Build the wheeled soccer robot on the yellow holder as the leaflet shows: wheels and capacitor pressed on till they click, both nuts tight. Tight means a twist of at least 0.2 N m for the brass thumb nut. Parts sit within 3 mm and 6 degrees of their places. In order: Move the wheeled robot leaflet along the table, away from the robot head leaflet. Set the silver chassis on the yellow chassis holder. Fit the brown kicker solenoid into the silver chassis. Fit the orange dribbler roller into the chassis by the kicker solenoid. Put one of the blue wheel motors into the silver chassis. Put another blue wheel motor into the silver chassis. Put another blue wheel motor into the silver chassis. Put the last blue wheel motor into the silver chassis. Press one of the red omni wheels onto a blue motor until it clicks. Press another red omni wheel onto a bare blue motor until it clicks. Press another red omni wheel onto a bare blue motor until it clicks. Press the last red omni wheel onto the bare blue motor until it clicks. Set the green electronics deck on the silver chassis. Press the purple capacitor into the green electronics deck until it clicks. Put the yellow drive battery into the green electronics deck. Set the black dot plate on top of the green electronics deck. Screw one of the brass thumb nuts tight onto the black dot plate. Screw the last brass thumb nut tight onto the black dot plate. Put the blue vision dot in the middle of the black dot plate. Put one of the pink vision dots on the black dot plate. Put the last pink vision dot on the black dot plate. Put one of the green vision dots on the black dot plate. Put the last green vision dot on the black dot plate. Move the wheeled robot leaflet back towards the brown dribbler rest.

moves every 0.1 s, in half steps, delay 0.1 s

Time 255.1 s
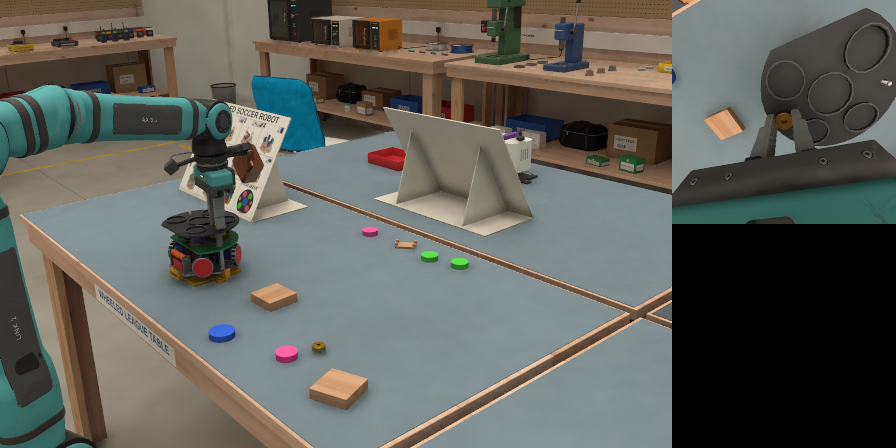C520 R431633626500600501452500588021

hold
hold
hold
R499498499500500500500
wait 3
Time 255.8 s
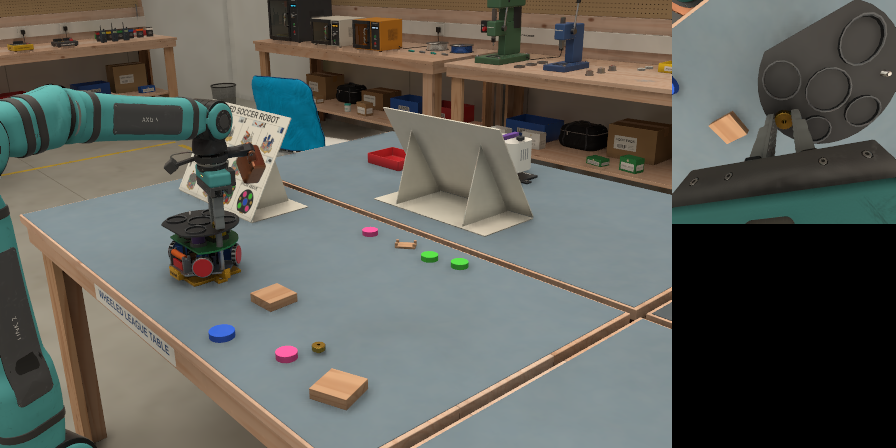C520 R431633626500600500458500591021

R500498497500500500512
hold
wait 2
R499488499
R500468497501498499500
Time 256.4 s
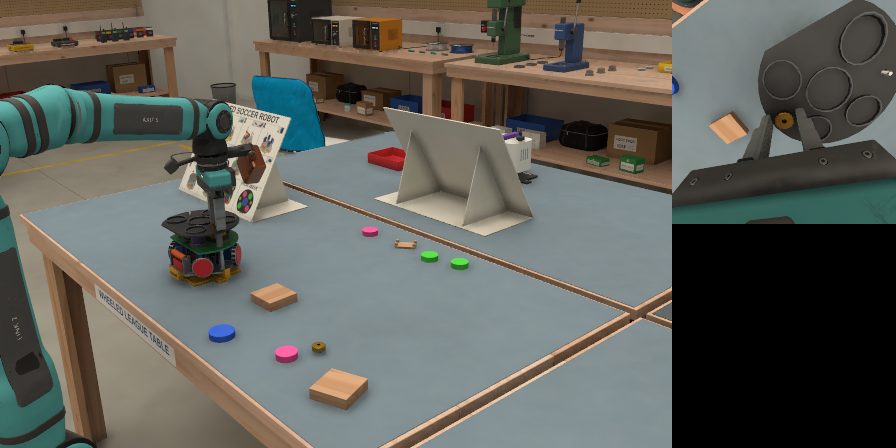C520 R431634626500600500458500591033

R511450485501488499500
R535452449501468499500
R558468412500448500500
R576494385500434500500
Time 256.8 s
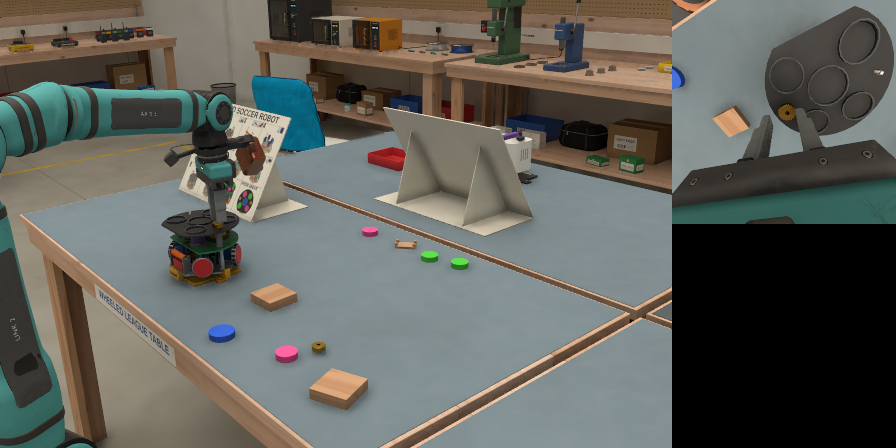C520 R433628624501600501453499588033

R584514372499428499500
R587528370499426499500
R587534367499426499500
R587536367499426499500
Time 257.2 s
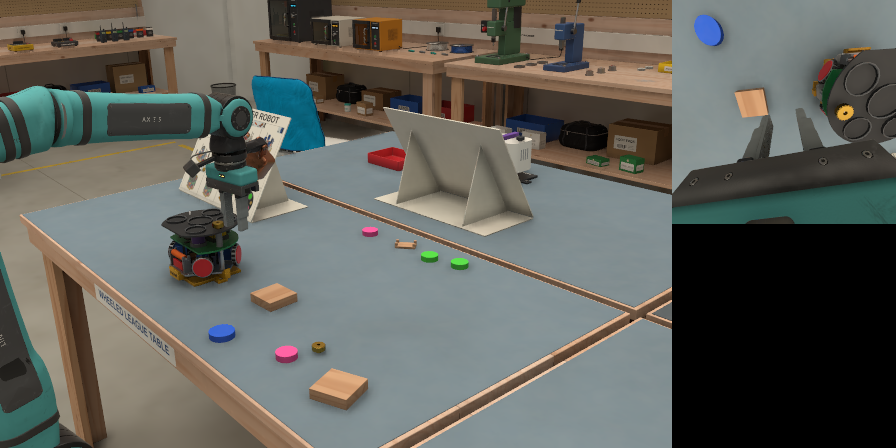C520 R446628605500600501423499564033

R587536367499426499512
R587536367499426499500
R588536368499426499500
R589536365499426499500
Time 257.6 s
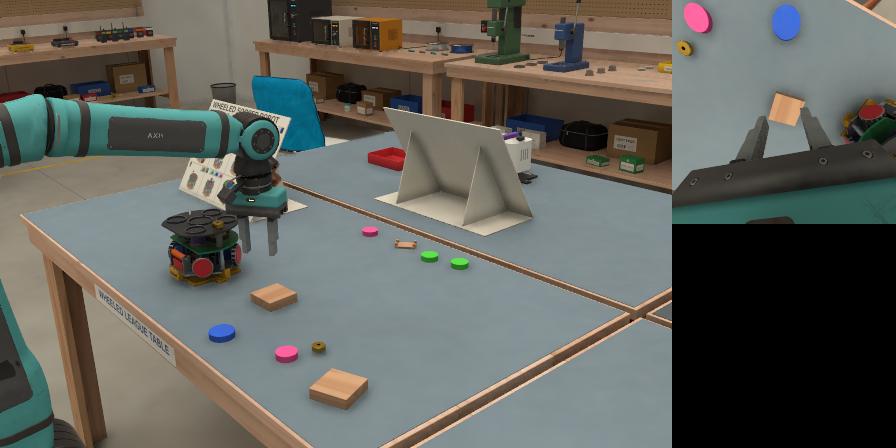C520 R460634583500600502404499527045

R587536367499426499500
R587536367497426497500
R585538371497428497500
R578544381496432498500
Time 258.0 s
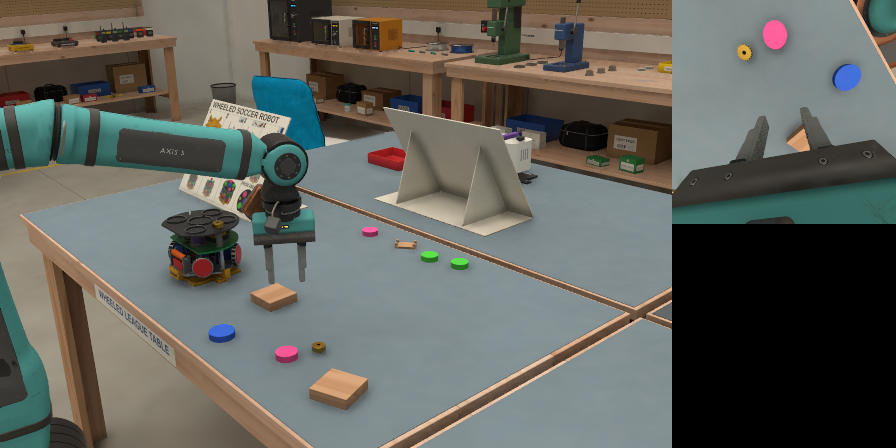C520 R474640562499600502401500485045

R566550400497440500500
R546552429497452500500
R527546459499466499500
R512530481
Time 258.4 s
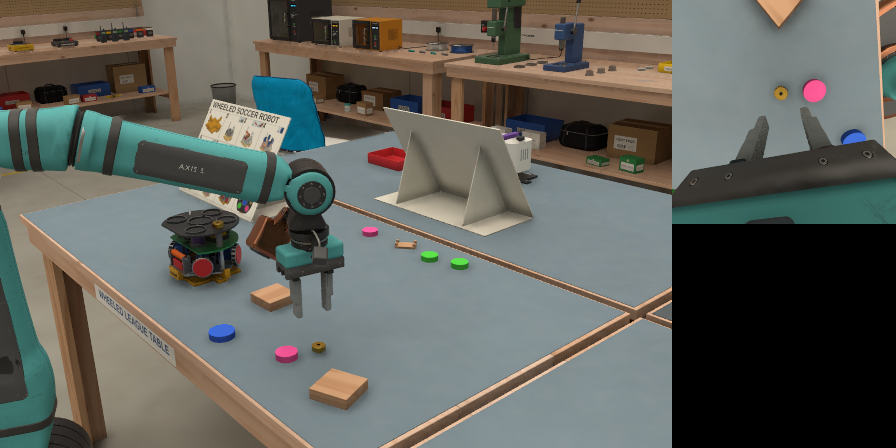C520 R485648545499600502412500452045

hold
hold
hold
hold
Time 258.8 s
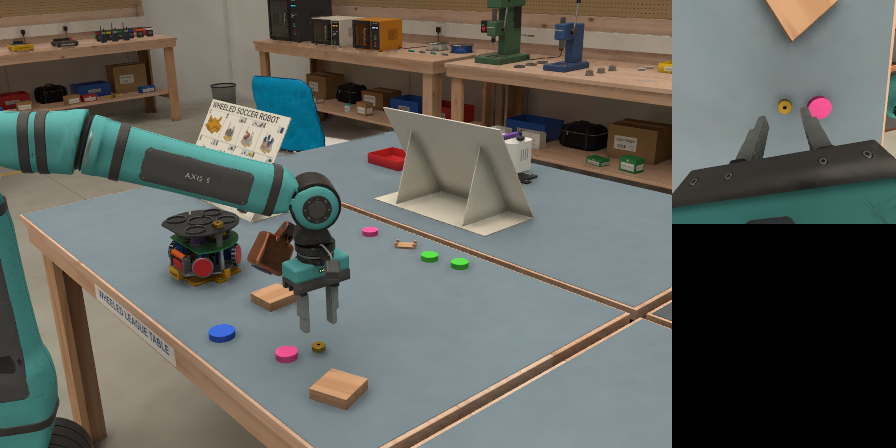C520 R487652542500600501416500445045

hold
hold
hold
R497498503
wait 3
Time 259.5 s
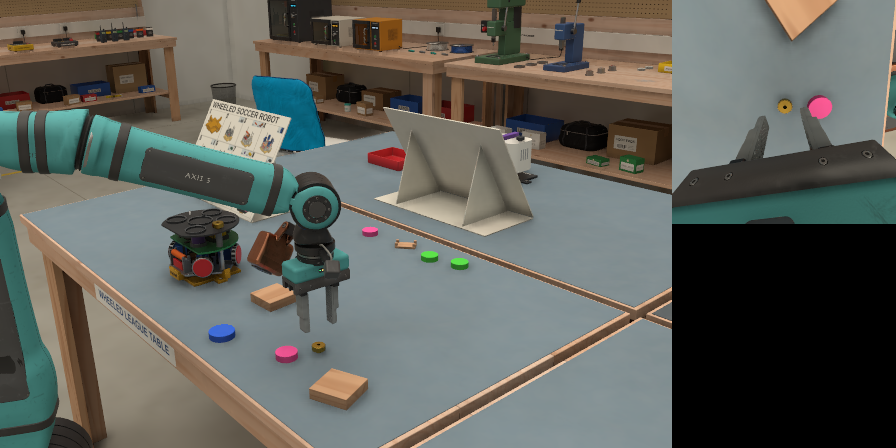C520 R487652542500600501416500445045

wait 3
R496514498
R496530498497498500500
R496546498
R496550498
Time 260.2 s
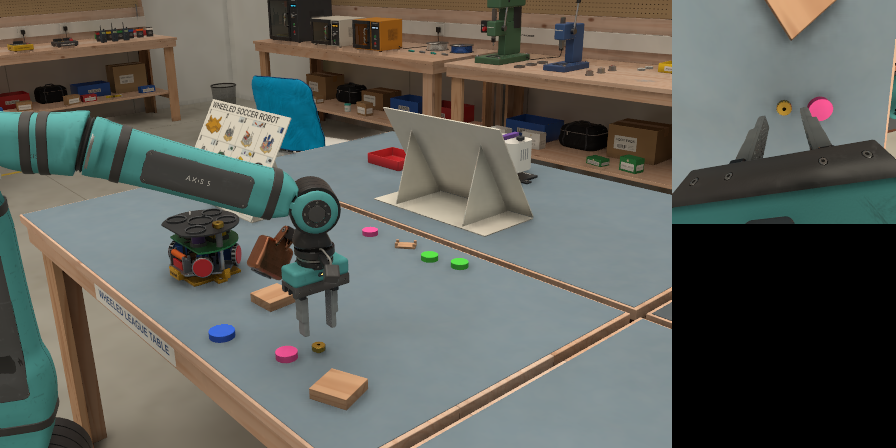C520 R486655542500600500417500445045

R496544498500498500500
R497534500
R497520500
hold
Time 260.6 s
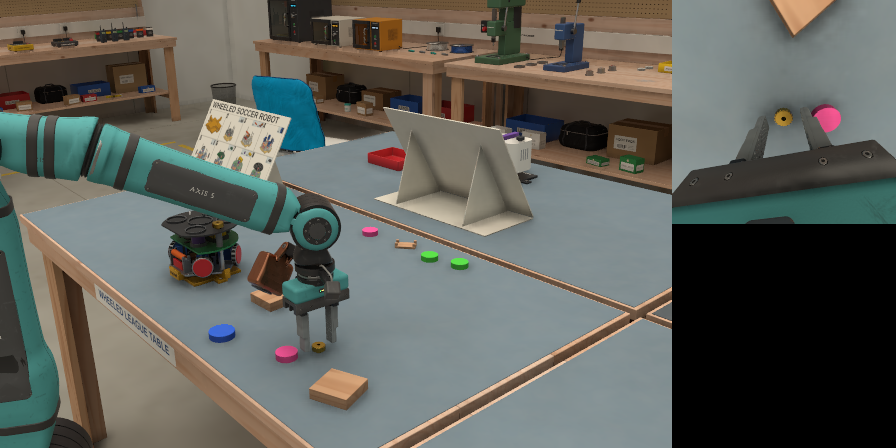C520 R486662542499600500417499444045

hold
R497498500499500499460
R497498500499500499460
R499498501500500500462
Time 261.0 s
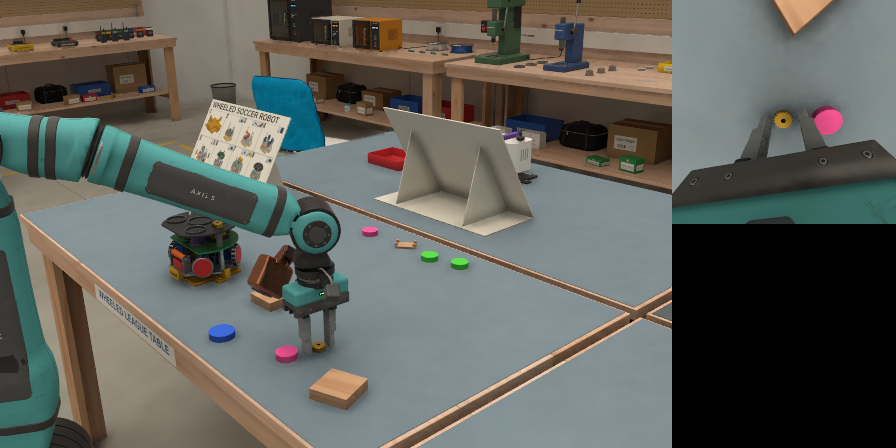C520 R486663542500600500417500444027

hold
hold
R499498499
hold
hold
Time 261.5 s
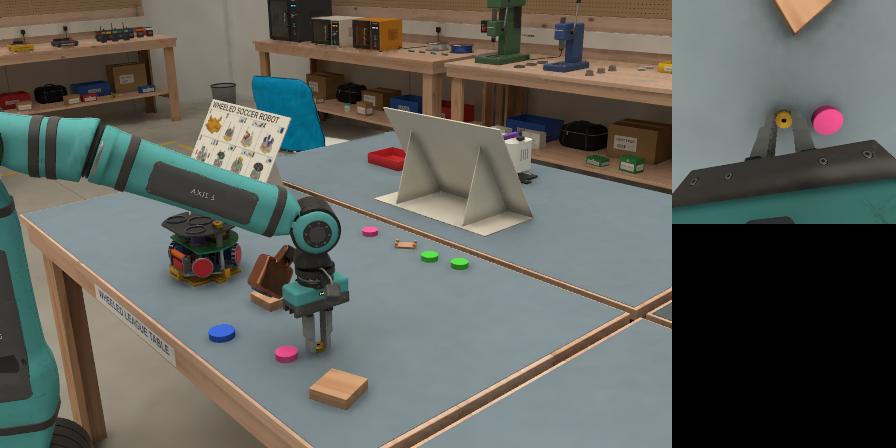C520 R486663542499600500417499444021

hold
R496474504500494500500
R488448514500488500500
R465426545501474499500
R438422578501462499500
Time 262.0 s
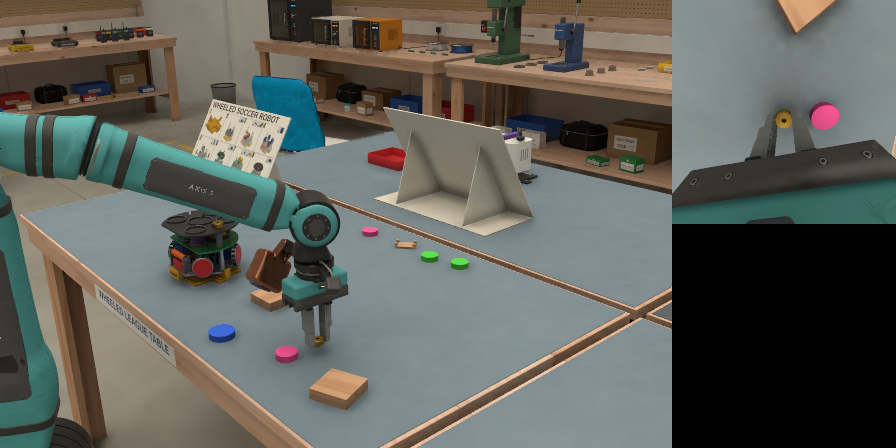C520 R485659543499600500419499441021

R417428608500450500500
R408438622500446500500
R403446628501444501500
R402450630501444501500
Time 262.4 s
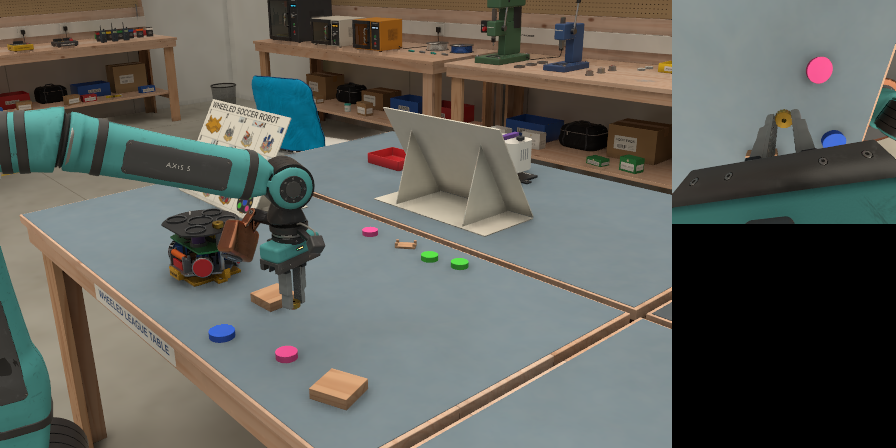C520 R473648560500600499438500422021

R399450630501444501500
R399450630501444501500
R399450630503444500500
R400450631501444501500
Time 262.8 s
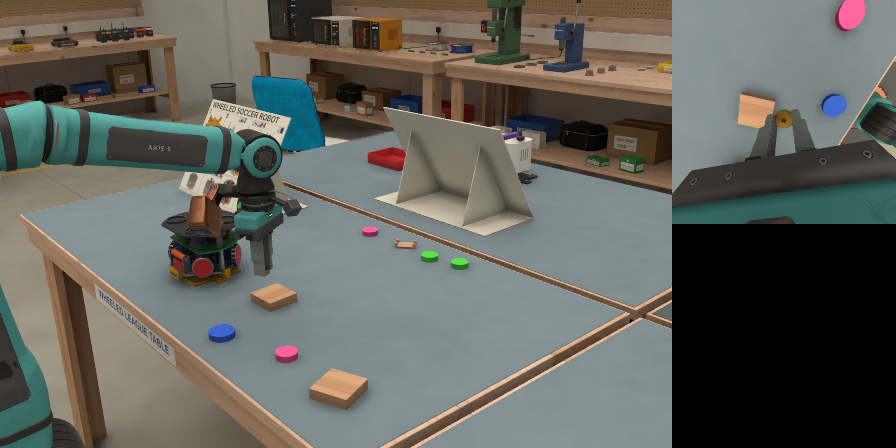C520 R458640582501600499465499406021

R400450631501444501500
R402450630503446503500
R402450630503444503500
R402450630503444503500
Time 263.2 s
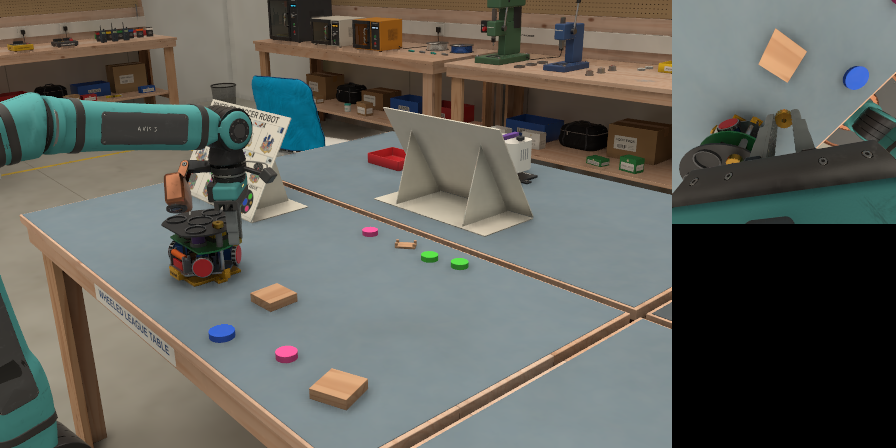C520 R442632603501600499496500400021

R400452631501444501500
R400450631501444501500
R400452631501444501500
R400454631501444501500
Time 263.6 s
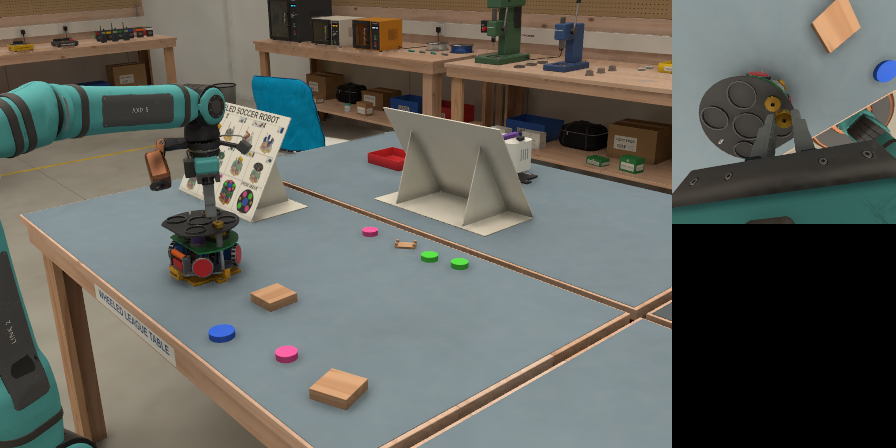C520 R427624625501600500527499404021

R402468627501446501500
R409488617501450501500
R434518587501460501500
R459540553501472501500
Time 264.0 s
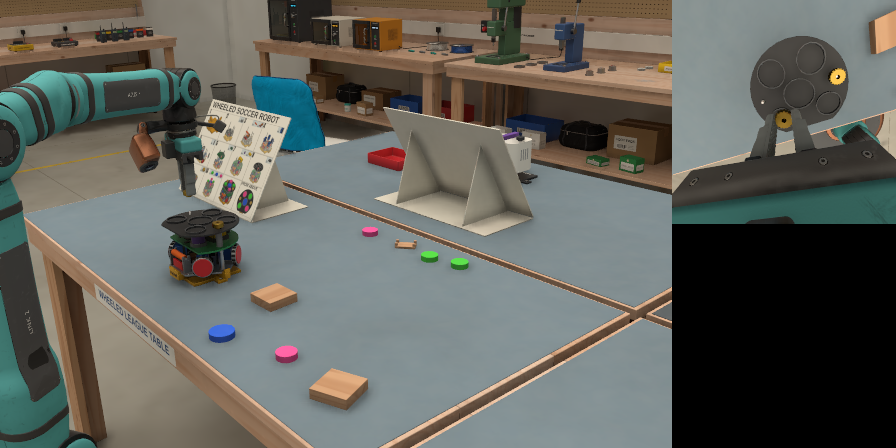C520 R412619645500600500554500416021

R482544522501484501500
R494536505
R497522500
hold
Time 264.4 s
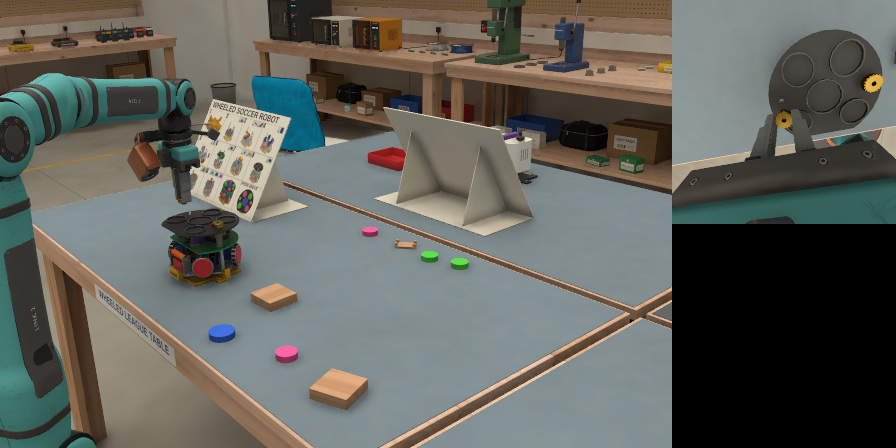C520 R409626650500600500562500421021

hold
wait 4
R502496496
hold
hold
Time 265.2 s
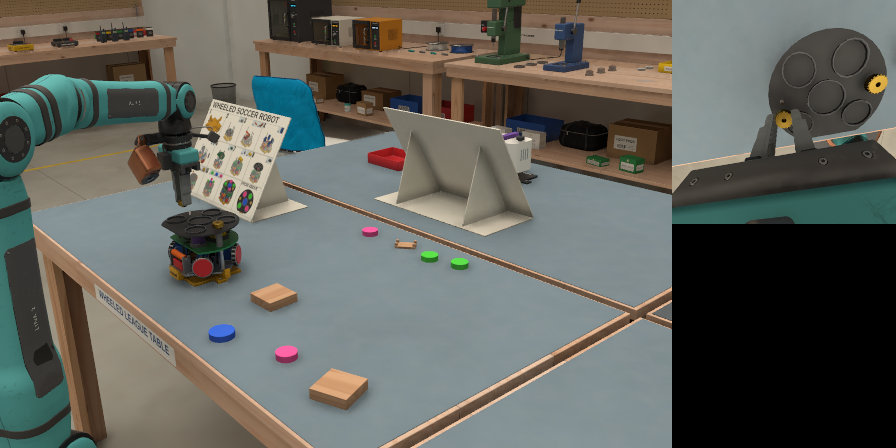C520 R409627650500600500562500421021

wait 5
R500500497
R503502500
R506504503
R508504506
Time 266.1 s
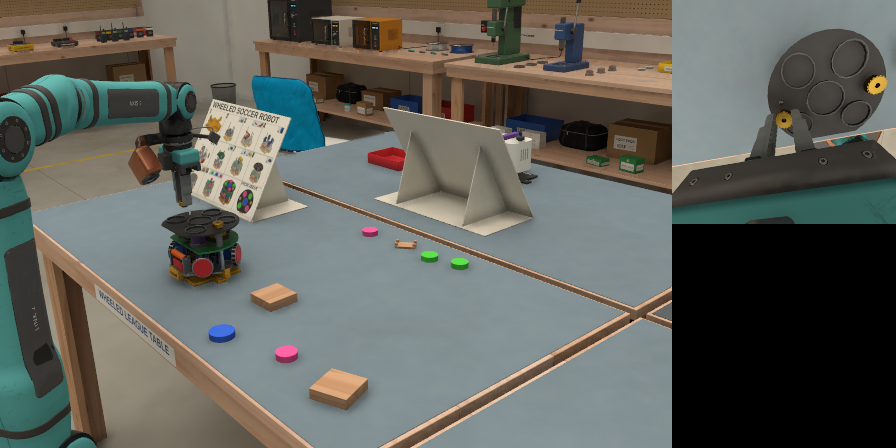C520 R409628650500600500562500421021

R510506508501500499500
R510506508
R507506505
R504508502
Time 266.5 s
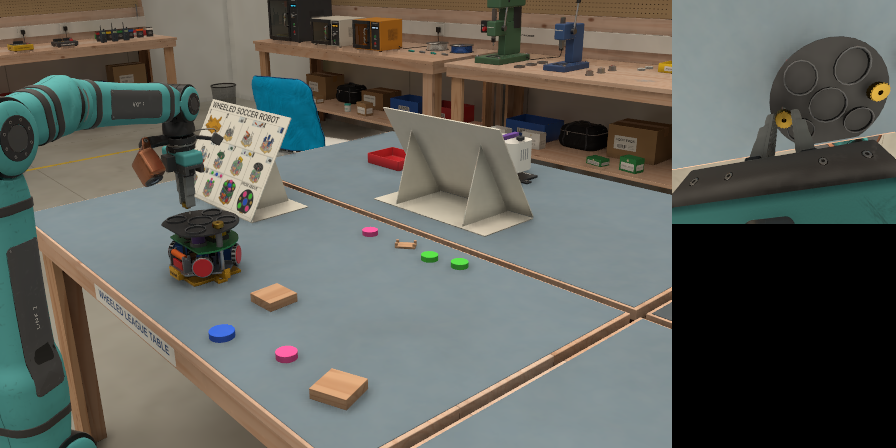C520 R411629651500600500562500421021

R501510499
R500512497
R500512497
R500508497
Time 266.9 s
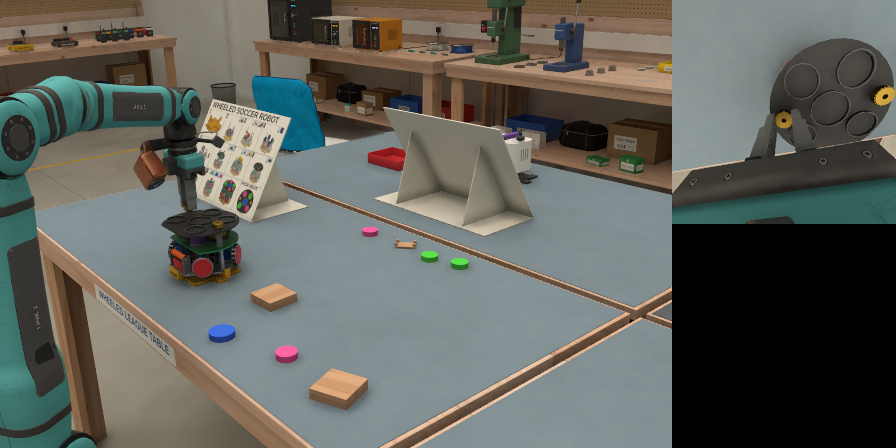C520 R411631652500600501562500421021

R500496497
hold
hold
hold
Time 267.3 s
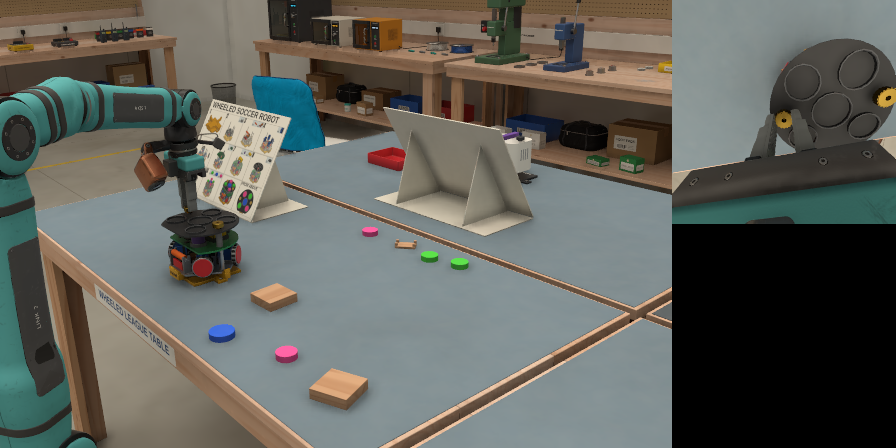C520 R411632652500600501562500421021

hold
hold
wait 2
R500498497499500501500
R500502497
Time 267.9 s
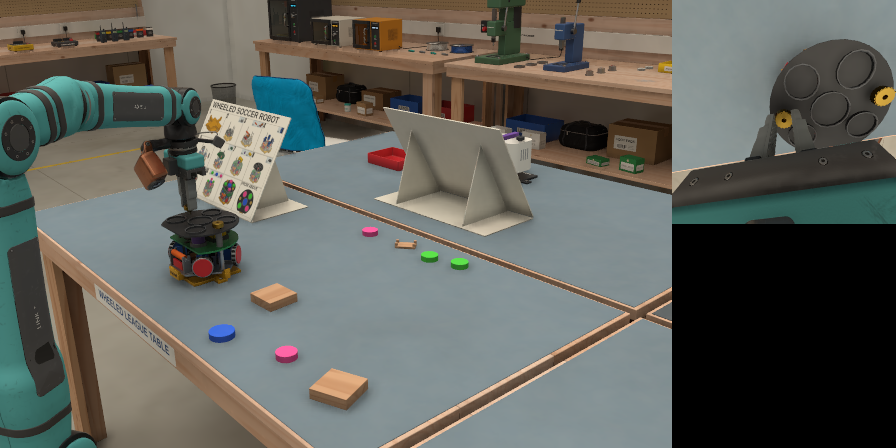C520 R411631652500600501562500421021

R500506497
R499508496
hold
R500496497
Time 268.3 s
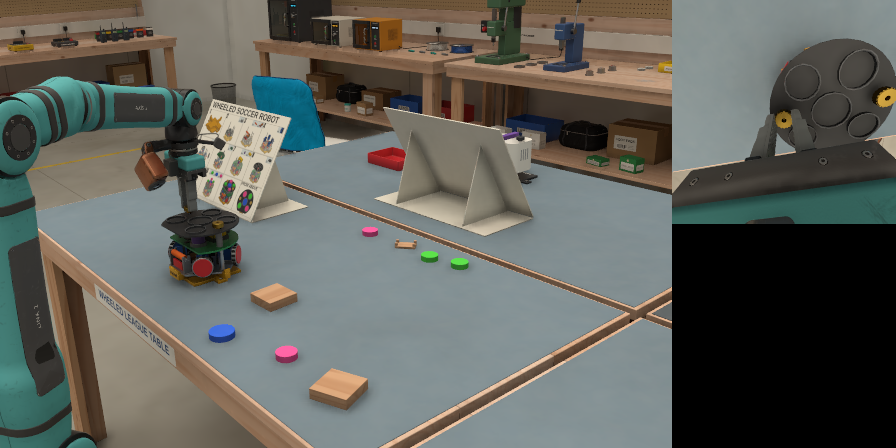C520 R411632652499600500562500421021

hold
hold
hold
hold
